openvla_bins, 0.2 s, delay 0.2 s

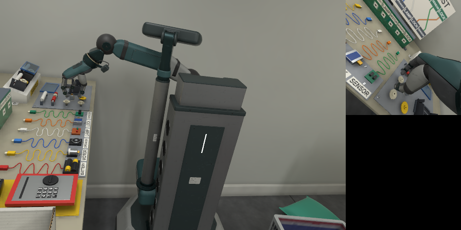R -386 -80 1105, -19 86 48, -94 -2 -33, 17, tips 15 24 124, 16 69 125, 6 44 75. Base. Camera 1290, 16 -90 -41

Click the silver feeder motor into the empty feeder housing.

128 128 128 128 128 128 46 128 128 128 128 128 128 128 128 128 152 128 128
